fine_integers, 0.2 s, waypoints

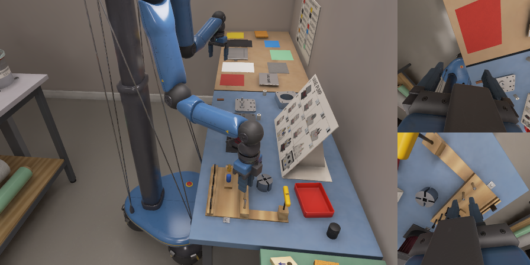R 400 -455 922, 0 0 -100, -60 -80 0, 26. L 239 516 1002, 0 0 -100, 88 -47 0, 94. Base. Camera 344 -1159 1650, -11 80 -59, 99 12 -3
40040,-45531,92212,-29806,9897,11,2591,23877,51600,100223,26926,16180,-8,9400,0,0,0

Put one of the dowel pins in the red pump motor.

40051,-45529,90487,-29809,9898,-2,2591,23890,51601,100220,26927,16179,-10,9400,0,3,0
